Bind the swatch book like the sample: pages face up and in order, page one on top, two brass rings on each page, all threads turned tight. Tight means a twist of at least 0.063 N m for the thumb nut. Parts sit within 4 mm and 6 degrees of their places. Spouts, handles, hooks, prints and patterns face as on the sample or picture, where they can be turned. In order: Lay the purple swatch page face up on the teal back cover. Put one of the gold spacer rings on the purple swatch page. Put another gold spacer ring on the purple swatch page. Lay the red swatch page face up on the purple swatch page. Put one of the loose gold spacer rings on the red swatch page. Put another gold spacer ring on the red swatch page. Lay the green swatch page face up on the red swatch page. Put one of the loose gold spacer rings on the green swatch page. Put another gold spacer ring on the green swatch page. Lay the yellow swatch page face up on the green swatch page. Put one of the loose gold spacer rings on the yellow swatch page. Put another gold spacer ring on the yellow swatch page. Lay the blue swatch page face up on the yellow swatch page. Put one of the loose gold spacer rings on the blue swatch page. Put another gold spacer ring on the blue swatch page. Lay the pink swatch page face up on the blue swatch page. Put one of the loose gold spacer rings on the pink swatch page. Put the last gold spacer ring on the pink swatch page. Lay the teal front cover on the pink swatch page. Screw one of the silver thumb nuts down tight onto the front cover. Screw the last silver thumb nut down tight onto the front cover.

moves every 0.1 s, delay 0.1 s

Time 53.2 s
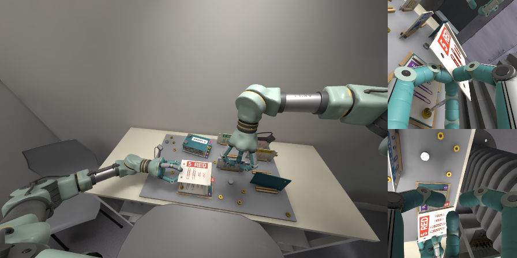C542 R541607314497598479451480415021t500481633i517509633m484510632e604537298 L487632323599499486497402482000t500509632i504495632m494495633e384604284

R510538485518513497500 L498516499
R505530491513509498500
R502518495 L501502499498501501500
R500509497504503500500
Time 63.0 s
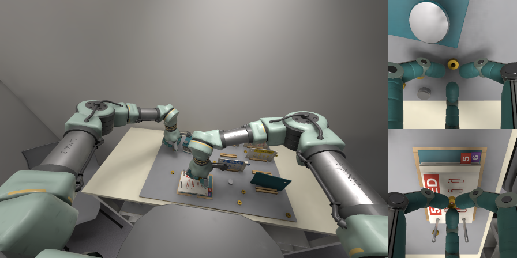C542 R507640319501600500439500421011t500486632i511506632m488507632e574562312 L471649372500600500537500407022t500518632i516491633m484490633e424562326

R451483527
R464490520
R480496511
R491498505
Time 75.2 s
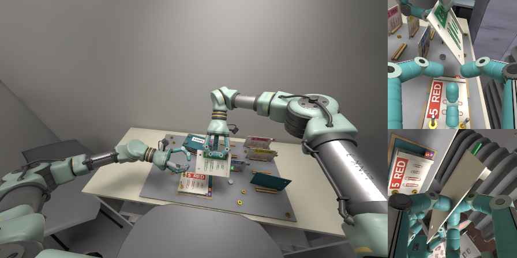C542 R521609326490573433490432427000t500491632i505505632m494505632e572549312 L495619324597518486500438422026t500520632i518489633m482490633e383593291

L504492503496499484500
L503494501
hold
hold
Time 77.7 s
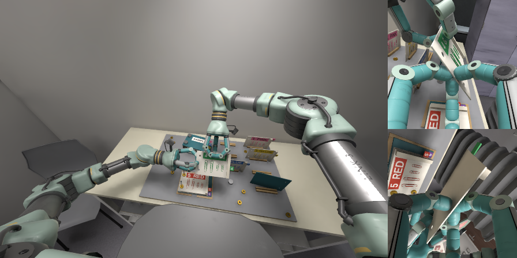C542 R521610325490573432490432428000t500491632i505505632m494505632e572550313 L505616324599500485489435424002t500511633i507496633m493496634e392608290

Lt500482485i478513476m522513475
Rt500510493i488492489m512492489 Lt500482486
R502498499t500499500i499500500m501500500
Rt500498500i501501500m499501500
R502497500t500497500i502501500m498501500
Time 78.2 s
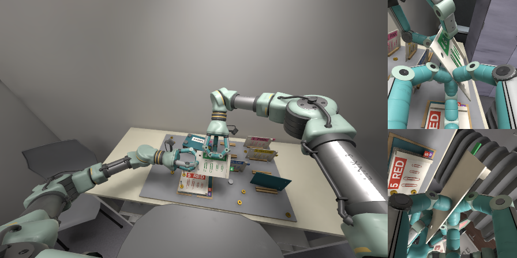C542 R521610325490573432490432428000t500491632i505505632m494505632e572550313 L505616324599500485489435424000t500509632i506495631m495495632e392608290

R502495502t500496499i503502499m497502499
R502490506t500492500i508504500m493504500
R503481511501501499500t500491500i510505500m491505500
R505468515504503497500t500494501i509503501
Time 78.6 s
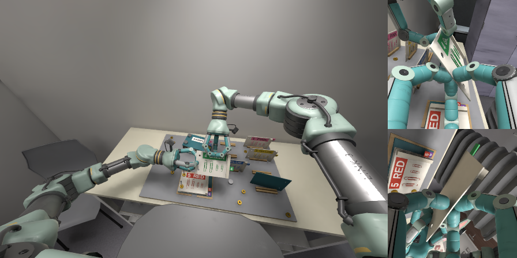C542 R521609327490573432490432428009t500486632i509507632m490507632e571549313 L505616324599500485489435424000t500509632i506495631m495495632e392608290

R513466512509506494500m495502500 L498500498498500500500
R524472502515509491500 L493503498494500501500
R537485491519511489500t500502500i499499500m500499500 L484509497485500502500
R546495483522513488500 L472516496475500504500
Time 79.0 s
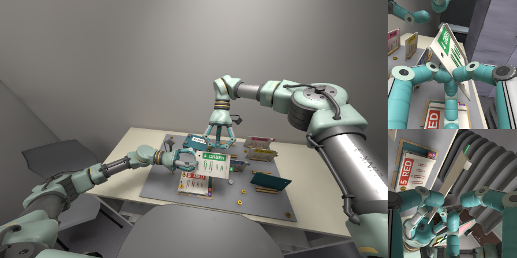C542 R524600331491578438483438424024t500480633i517510632m483511632e573542311 L505617324599499485489434426000t500509632i506495631m495495632e392608289

R549503480523515489500 L463522495465500506500m522515475
R547509480523516490500 L457527496459500507500
R539517483523516491500 L460532496456500507500
R529528487523516491500 L468538497457500506500
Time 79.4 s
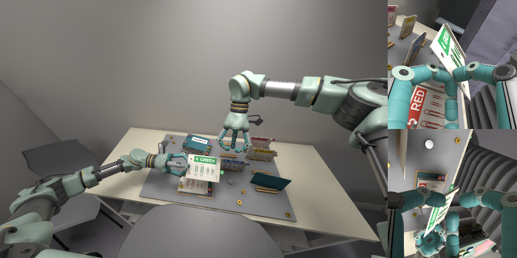C542 R538601327494592460464461415021t500482633i516509632m484510632e594537303 L494623323599500486493414450000t500509632i506495631m495495632e386605285

R518538491523516492500 L480537497462500505500e501502500
R509545494522516494500 L489532498471500504500e506505503
R503543495520514496500 L496522499480500503500
R500535496516512497500
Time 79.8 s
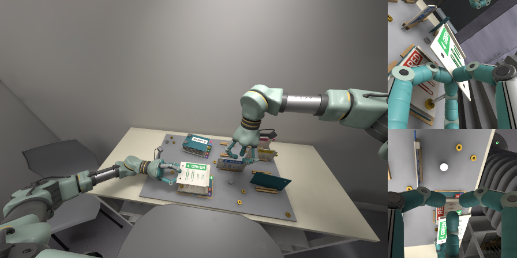C542 R546609325498598482449483416021t500482633i516509632m484510632e607541297 L486633323599499486498401487000t500509632i506495631m495495632e385605284

R500523497511508498500
hold
R500504498
hold
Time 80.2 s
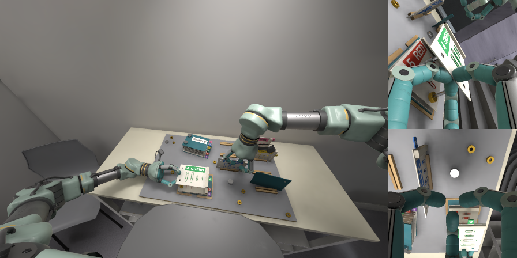C542 R546621324500600499439499421021t500482633i516509632m484510632e609547296 L486638323599499486500400500000t500509632i506495631m495495632e385606284

hold
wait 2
L501499499500500501500
L502500498501500502500
L503501498501500503500
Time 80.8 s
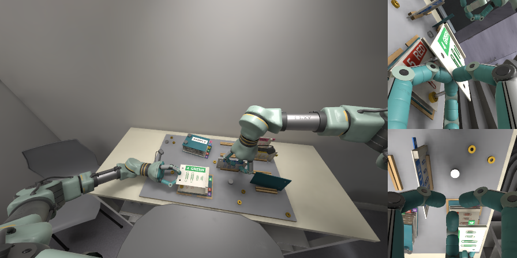C542 R546621324500600500438500421021t500482633i516509632m484510632e609547296 L486638323599500486500400500000t500509632i506495631m495495632e385606284

L503502498501500504500
L503503499500500504500
L502505499500500504500
L501506499501500503500
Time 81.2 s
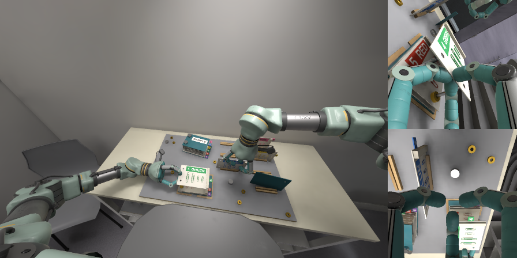C542 R546621324500600500438500421021t500482633i516509632m484510632e609547296 L486639323599504486504400499000t500509632i506495631m495495632e385605284

L501506499501500503500
L500506499501500503500
L501506499500500504500
L500506499500500504500
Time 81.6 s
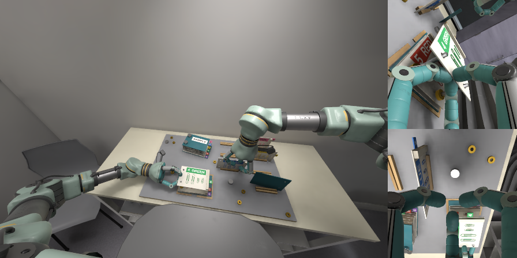C542 R546621324500600500438500421021t500482633i516509632m484510632e609547296 L487641323599507486507400499000t500509632i506495631m495495632e385605285

L500506499501500504500
L500506498501500503500
L501507499501500503500
L501507499500500503500
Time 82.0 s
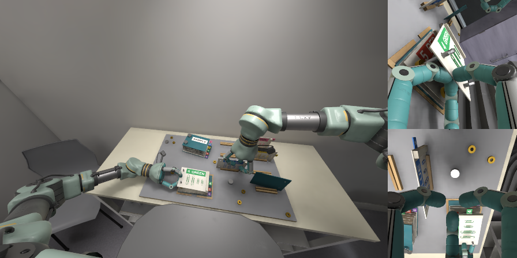C542 R546621324500600500438500421021t500482633i516509632m484510632e609547296 L486644323598511486511401498000t500509632i506495631m495495632e385605285

L501506499500500504500
L500506499501500504500
L500505499
hold
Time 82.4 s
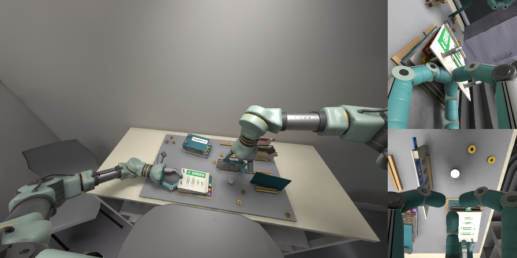C542 R546621324500600500438500421021t500482633i516509632m484510632e609547296 L487646323598514486514401498000t500509632i506495631m495495632e386605286

L501501499500500501500
hold
hold
hold
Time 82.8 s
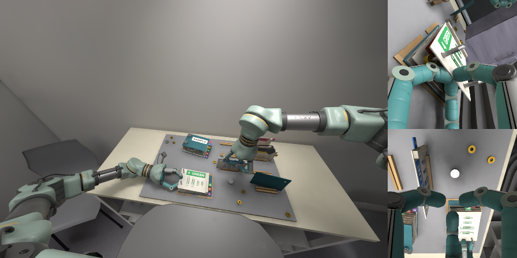C542 R546621324500600500438500421021t500482633i516509632m484510632e609547296 L487647323598516486516401498000t500509632i506495632m495495632e386605286

Lt500489492i486509487m514510487
L500498499t500498499i497502498m503502498
Lt500501500i501499500m499500500
Lt500503500i502499500m498499500
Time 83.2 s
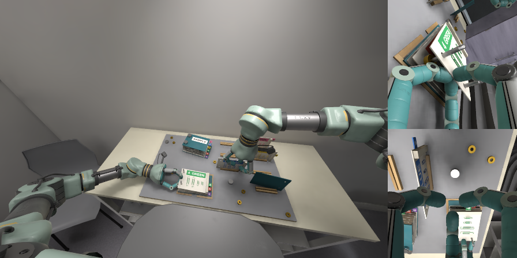C542 R546621324500600500438500421021t500482633i516509632m484510632e609547296 L487647323598516486516401498000t500509632i506495632m495495632e386604286

L497498499t500504500i503498500m497498500
R499499499 L493497499t500504500i504498500m497498500
R493501500 L489497500i503497500m497498500
R484503501 L485496501500500501500t500501500i503498500m497498500
